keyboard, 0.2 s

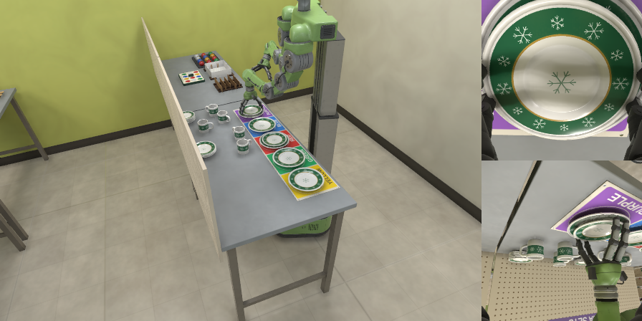R 67 945 2221, -42 74 -52, 78 0 -63, 126, tips 18 -101 127, 18 102 128, -18 102 128, -18 -102 129. L -1 1062 1965, 0 100 0, -95 0 -33, 126, tips 19 76 145, 18 -77 145, -18 -77 145, -18 76 146. Base. Camera 1919, -4 61 79, 100 7 0

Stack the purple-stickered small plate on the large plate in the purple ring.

L> f1 thumb 0 3 -1 index 0 -3 -1 middle 0 -3 -2 ring 0 4 -2
